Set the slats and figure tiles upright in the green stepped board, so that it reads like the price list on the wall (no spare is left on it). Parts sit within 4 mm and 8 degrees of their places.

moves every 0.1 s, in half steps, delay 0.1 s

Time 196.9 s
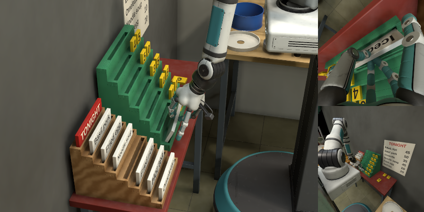C535 R508777625457588518413454517010t500486646i593470643m507510646r493510646l407470643e557624634

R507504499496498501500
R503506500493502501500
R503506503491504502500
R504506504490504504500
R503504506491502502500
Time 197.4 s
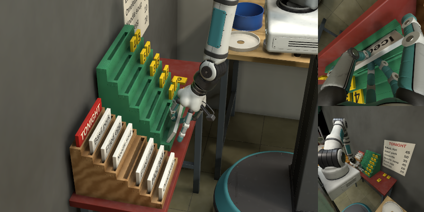C535 R509779625456589514413454520011t500486646i593470643m508510647r493511647l407470643e557625634

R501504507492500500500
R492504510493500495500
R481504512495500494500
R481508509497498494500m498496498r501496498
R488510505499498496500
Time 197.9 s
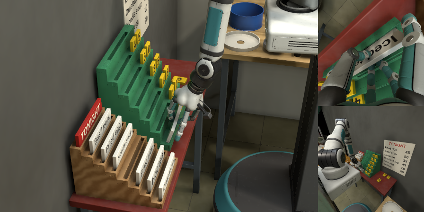C535 R506781627458591509412458523011t500486646i593470643m508510647r493511647l407470643e554625637

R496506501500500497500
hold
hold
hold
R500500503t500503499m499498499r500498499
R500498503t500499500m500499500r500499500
